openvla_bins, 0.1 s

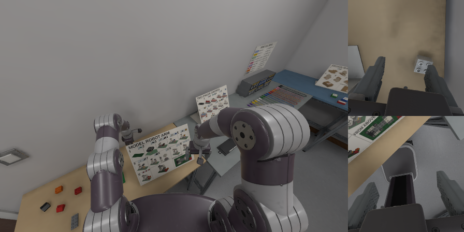R 123 223 634, 0 72 69, 100 -1 1, 94. L -329 227 913, 0 72 69, -24 -67 70, 65. Base. Camera 868, 0 -72 -69

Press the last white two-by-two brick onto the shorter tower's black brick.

128 128 128 128 128 128 255 130 128 136 129 130 130 175 128 128 128
